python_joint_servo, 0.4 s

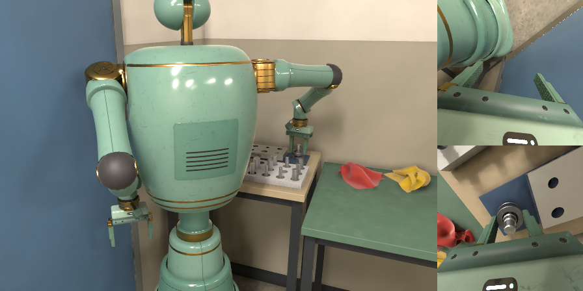R joints 86 82 -117 82 -104 65 -148, 347 -581 895, -1 0 -100, 78 63 0, 52. L joints -59 0 -8 130 15 -80 29, 33 205 775, 0 0 -100, 0 100 0, 110. Torso joints 407. Base. Camera -1053 256 1448, 90 -29 -31, -31 -95 0
right.servo_j([1.499, 1.438, -2.036, 1.437, -1.809, 1.140, -2.576])
right.gripper.move(0.052)
left.servo_j([-1.027, -0.004, -0.133, 2.270, 0.268, -1.397, 0.503])
left.gripper.move(0.110)
torso.move(0.407)
base.move(0.000, 0.000, 0.000)

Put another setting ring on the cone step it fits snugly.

right.servo_j([1.535, 1.407, -2.126, 1.408, -1.755, 1.078, -2.569])
right.gripper.move(0.042)
left.servo_j([-1.024, -0.005, -0.133, 2.265, 0.268, -1.397, 0.503])
torso.move(0.408)
